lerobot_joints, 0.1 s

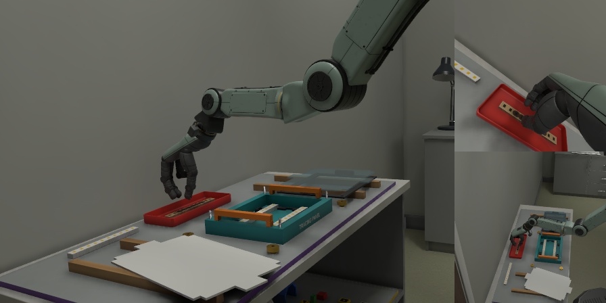R joints 34 33 58 10 -55 -16, 688 -366 75, 0 0 -100, 93 -36 0, 21, tips 19 36 149, 31 76 150, 8 77 150, -14 48 80. Torso joints 722. Base. Camera 271 879 370, 22 -96 -15, -97 -22 -6
{"j1.pos": 34.2, "j2.pos": 32.8, "j3.pos": 57.9, "j4.pos": 9.6, "j5.pos": -54.8, "j6.pos": -16.4, "grip.pos": 19, "thumb_x.pos": 19.2, "thumb_y.pos": 35.9, "thumb_z.pos": 148.7, "index_x.pos": 30.5, "index_y.pos": 76.1, "index_z.pos": 149.9, "middle_x.pos": 7.9, "middle_y.pos": 76.8, "middle_z.pos": 150.4, "ring_x.pos": -13.6, "ring_y.pos": 48.2, "ring_z.pos": 79.8, "t1.pos": 722.0, "forward.pos": 0.0, "left.pos": 0.0, "turn_left.pos": 0.0}

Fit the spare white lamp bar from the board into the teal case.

{"j1.pos": 29.4, "j2.pos": 31.7, "j3.pos": 59.8, "j4.pos": 6.1, "j5.pos": -55.2, "j6.pos": -10.5, "grip.pos": 19, "thumb_x.pos": 19.3, "thumb_y.pos": 35.4, "thumb_z.pos": 148.8, "index_x.pos": 30.5, "index_y.pos": 75.6, "index_z.pos": 149.5, "middle_x.pos": 7.9, "middle_y.pos": 76.8, "middle_z.pos": 149.4, "ring_x.pos": -13.7, "ring_y.pos": 48.2, "ring_z.pos": 80.1, "t1.pos": 722.0, "forward.pos": 0.1, "left.pos": 0.0, "turn_left.pos": 0.0}
